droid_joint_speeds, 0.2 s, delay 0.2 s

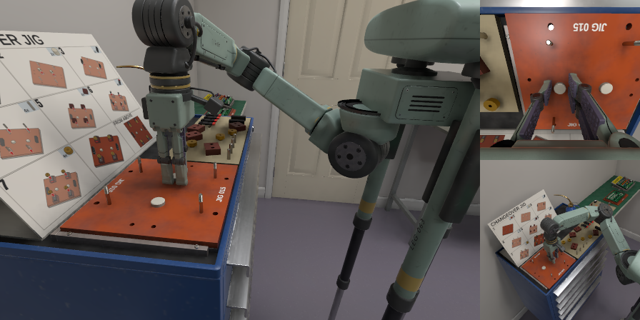R joints 35 114 -68 106 -61 102 -101, 607 175 36, 0 0 -100, 0 100 0, 30. Torso joints 574. Base. Camera 448 582 260, 9 -90 -43, -99 -11 3

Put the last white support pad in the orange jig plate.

[-0.02, 0.08, 0.09, -0.13, 0.08, 0.11, -0.03, 0.75, 0.000, 0.000, 0.000, 0.00]
